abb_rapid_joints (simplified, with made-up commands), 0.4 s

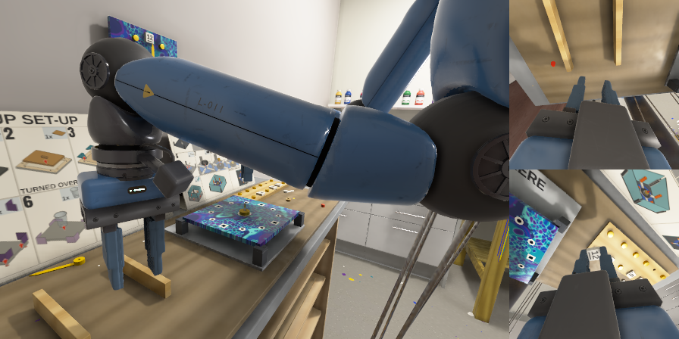R joints -3 19 82 0 -101 -45, 550 -189 950, 0 0 -100, 75 -66 0, 23. L joints 15 -3 110 0 -107 -34, 399 304 948, 0 0 -100, -32 -95 0, 34. Torso joints 816. Base. Camera 145 461 1136, 49 -85 -21, -86 -51 5
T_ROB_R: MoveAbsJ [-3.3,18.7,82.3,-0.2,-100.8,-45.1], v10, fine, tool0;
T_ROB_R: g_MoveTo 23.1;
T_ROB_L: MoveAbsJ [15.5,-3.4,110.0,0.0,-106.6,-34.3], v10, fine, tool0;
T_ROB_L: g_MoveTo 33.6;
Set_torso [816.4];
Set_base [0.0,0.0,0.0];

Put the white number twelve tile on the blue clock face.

T_ROB_R: MoveAbsJ [-16.3,18.8,82.6,-0.1,-101.2,-55.8], v300, fine, tool0;
T_ROB_R: g_MoveTo 0.0;
